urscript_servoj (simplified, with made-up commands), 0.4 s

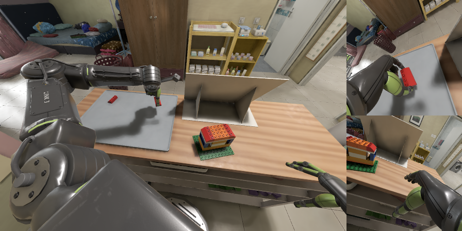R joints -13 57 12 132 -110 53 -166, 391 -241 72, 15 39 -91, 91 31 28, 96, tips 15 -12 123, 21 106 124, 4 106 125, -13 107 122, -28 104 102. L joints 113 72 -117 118 55 -84 96, 457 395 100, 2 1 -100, -68 -73 -2, 38, tips 16 -11 124, 15 -83 125, 6 -44 63, -10 -42 56, -22 -41 51. Torso joints 340. Base. Head 33 47. Camera 87 44 508, 57 38 -73, 55 -84 0
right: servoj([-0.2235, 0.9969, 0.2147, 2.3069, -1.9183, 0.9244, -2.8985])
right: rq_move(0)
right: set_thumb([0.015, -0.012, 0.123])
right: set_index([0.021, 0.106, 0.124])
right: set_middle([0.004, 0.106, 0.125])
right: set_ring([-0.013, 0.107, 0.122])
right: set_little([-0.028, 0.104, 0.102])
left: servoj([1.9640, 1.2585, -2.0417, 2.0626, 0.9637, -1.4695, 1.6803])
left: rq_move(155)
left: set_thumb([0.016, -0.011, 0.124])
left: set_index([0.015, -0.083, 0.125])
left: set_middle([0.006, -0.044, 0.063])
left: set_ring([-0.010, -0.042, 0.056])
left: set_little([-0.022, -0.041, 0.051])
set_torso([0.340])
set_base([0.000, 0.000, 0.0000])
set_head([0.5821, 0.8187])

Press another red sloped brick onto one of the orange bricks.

right: servoj([-0.2260, 0.9947, 0.2137, 2.3054, -1.9197, 0.9218, -2.9019])
left: servoj([1.9685, 0.9860, -1.9384, 2.2350, 1.1262, -1.6874, 2.0040])
left: rq_move(195)
left: set_thumb([0.018, -0.040, 0.118])
left: set_index([0.018, -0.053, 0.119])
left: set_middle([0.006, -0.045, 0.063])
left: set_ring([-0.011, -0.042, 0.056])
left: set_little([-0.021, -0.041, 0.052])
set_torso([0.341])
